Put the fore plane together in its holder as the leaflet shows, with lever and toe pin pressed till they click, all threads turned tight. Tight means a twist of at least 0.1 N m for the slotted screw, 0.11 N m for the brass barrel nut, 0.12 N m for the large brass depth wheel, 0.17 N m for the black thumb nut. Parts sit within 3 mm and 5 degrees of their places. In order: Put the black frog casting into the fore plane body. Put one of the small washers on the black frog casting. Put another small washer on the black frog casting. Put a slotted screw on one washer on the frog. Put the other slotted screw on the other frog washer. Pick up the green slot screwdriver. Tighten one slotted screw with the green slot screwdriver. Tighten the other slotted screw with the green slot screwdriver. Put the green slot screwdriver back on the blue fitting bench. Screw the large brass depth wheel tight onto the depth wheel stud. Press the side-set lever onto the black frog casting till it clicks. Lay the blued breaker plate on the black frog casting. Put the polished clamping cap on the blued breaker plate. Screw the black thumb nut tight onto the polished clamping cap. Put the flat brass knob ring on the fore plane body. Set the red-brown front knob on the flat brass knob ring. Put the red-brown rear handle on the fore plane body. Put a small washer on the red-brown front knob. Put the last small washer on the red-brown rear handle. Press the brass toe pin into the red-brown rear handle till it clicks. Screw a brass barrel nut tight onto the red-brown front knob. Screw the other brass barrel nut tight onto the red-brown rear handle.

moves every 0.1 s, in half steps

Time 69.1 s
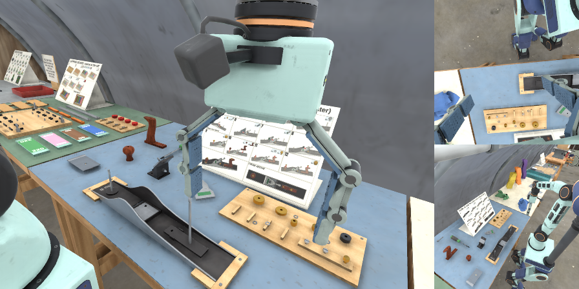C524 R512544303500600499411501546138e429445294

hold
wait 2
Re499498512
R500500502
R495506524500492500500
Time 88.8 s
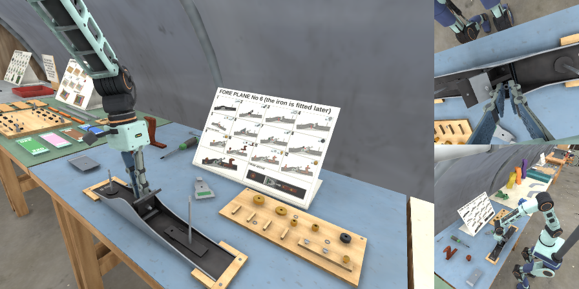C524 R455593380518597486421523557011e430462328

R504520497
R502514498e493506509
R502510498
hold
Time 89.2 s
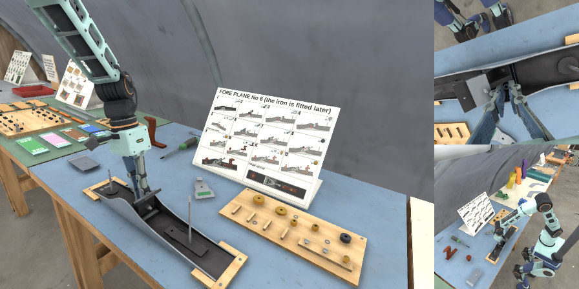C524 R456595380518597487421522557011e430463330

hold
R498488502
R494474503
R493466505
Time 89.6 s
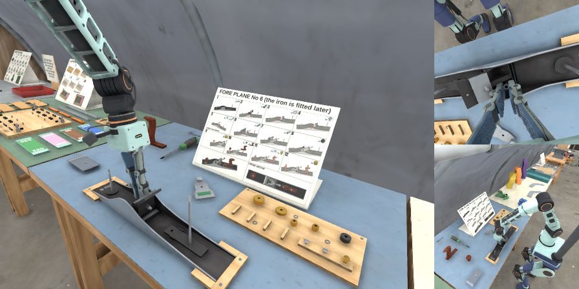C524 R455591380518597487421523557011e430462328

R496472503
R498484502
hold
hold
hold
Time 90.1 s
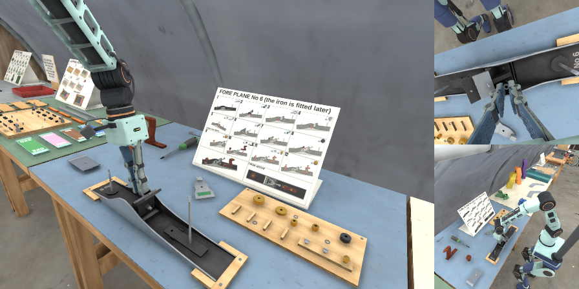C524 R454588381518597487421523557011e430460326

R496476503
R493450505500500502500
R502434502502500504500
R517432494505500507500
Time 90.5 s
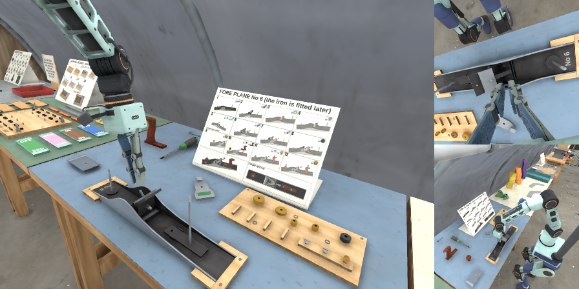C524 R454579381517598488421521557011e431457321

R544438489507500509500
R566448486507500511500
R584478490503500508500
R593504493502500504500
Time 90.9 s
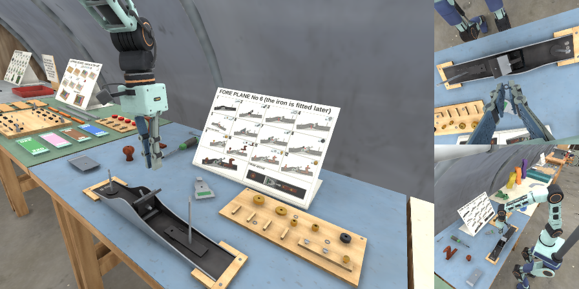C524 R468569379510599492420513558011e438453313

R595522493502500502500
R595526495504500502500
R595532495504500502500
R593540495506502503500
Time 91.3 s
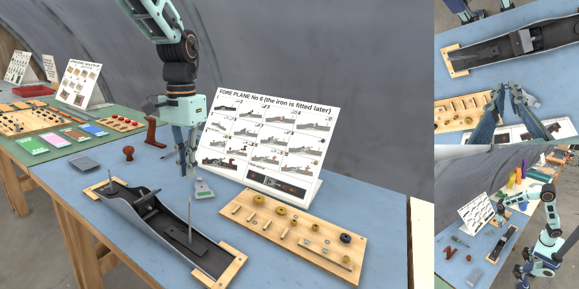C524 R489574377507600493419509558011e447456319

R589546495506502503500
R585548496505500505500
R585552496505500505500
R581552496507500505500
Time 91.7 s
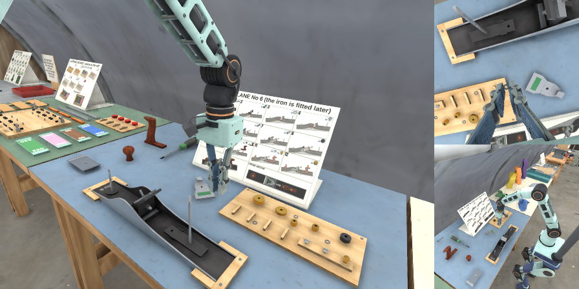C524 R508586376503600497419504559011e459463326

R565540498505500505500
R547528498504500502500
R524516499
hold
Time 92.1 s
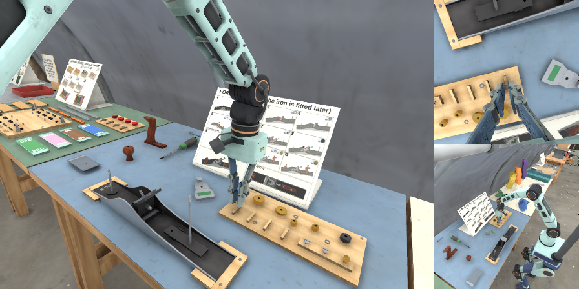C524 R519592376500600499419500559011e468468328

R500500500
R500500500
R500502500
R500512502
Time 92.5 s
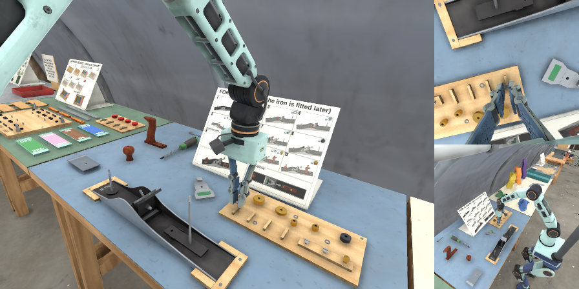C524 R519592376500600500419500559011e468468329

R502524504
R502522502
R500512502502500500500
R498510500
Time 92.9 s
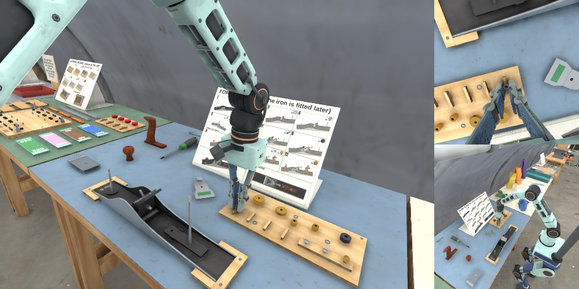C524 R519597376500600500419500559011e470470330

R500510500
hold
R500500500
hold
